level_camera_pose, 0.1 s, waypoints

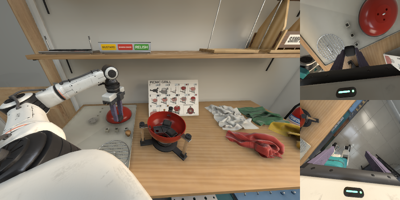R 308 130 -43, 0 100 0, 64 0 -77, 128. L -184 376 459, 0 100 0, 28 0 96, 42. Base. Head 50 30. Camera 1388, 0 50 87, 100 0 0
R577532239500600500564500423128 L454594365500600500528500596042 B500500500 E500500

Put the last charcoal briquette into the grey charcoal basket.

L461591363500600500537500593038 B501500500 E497500
